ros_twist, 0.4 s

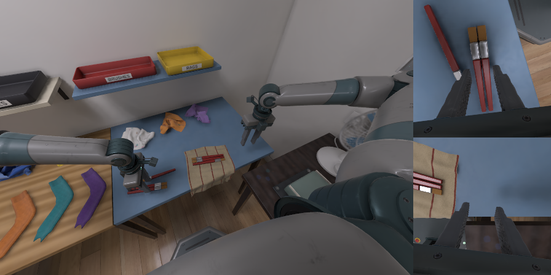R 447 -389 112, 1 7 -100, -13 -99 -8, 46. L 453 121 39, 0 0 -100, -98 20 0, 39. Base. Head -23 49. Camera 127 -31 651, 60 -25 -76, -38 -92 0

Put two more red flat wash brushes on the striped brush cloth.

right_twist: {linear: {x: 0.000, y: 0.000, z: 0.000}, angular: {x: 0.00, y: 0.00, z: 0.00}}
right_gripper: {position: 0.046}
left_twist: {linear: {x: 0.001, y: -0.003, z: -0.041}, angular: {x: 0.00, y: 0.01, z: -0.02}}
left_gripper: {position: 0.039}
cmd_vel: {linear: {x: 0.000, y: 0.000}, angular: {z: 0.000}}
head: {pan: 0.00, tilt: 0.00}
